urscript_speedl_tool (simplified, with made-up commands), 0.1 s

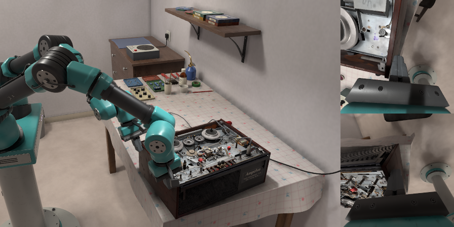R 8 681 805, 15 98 10, -86 18 -48, 0. L -111 684 1016, 32 92 -21, -85 18 -49, 0. Camera 825, 1 46 89, 100 -2 0

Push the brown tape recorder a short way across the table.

right: speedl(in_tool([0.010, -0.025, 0.004, 0.00, 0.00, 0.00]), a=5)
right: rq_move(241)
left: speedl(in_tool([0.012, -0.016, 0.007, 0.00, 0.00, 0.00]), a=5)
left: rq_move(241)
